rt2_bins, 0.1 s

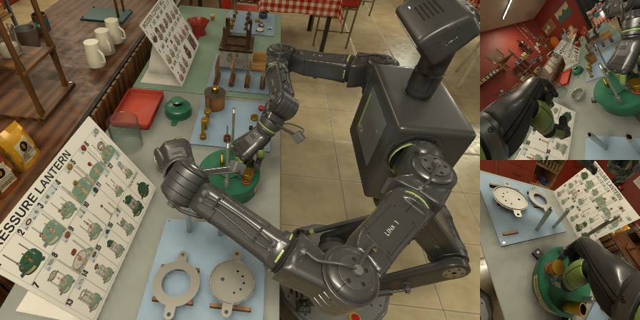R 411 46 104, 1 1 -100, 81 58 1, 19, tips 15 23 124, 15 69 125, 7 45 62, -10 42 56, -22 41 51. L 563 191 245, 14 -34 -93, -37 85 -37, 28, tips 16 -17 107, 16 -76 108, 6 -44 74, -10 -40 66, -21 -39 59. Base. Camera 408 705 808, 3 -71 -71, -99 -9 5

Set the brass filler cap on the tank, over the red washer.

0 128 129 128 128 128 128 246 128 128 128 128 128 128 128 128 128 128 128 128 128 128 128 128 128 128 128 128 128 181 128 128 128 128 128 128 128 128 128 128 128 128 128 128 128 128 128 128
